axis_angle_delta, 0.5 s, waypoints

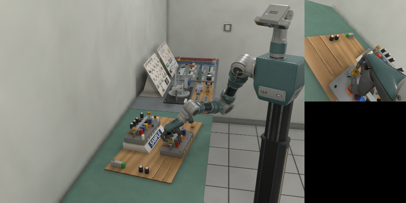R 362 -398 83, 3 0 -100, 70 -72 2, 18, tips 16 24 106, 17 70 108, 7 44 66, -10 41 58, -22 41 53. Base. Camera 1581 572 959, -69 -62 -38, -67 74 -1

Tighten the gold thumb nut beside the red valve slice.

position: 0.0 -0.4 0.1; rotation: -0.04 -0.01 1.00 56.1; gripper: 1.8; thumb: 0.0 -0.1 0.0; index: 0.0 0.0 0.0; middle: -0.1 -0.1 0.8; ring: 0.0 -0.1 0.7; little: 0.0 -0.1 0.4
base: 0.0 0.0 0.0
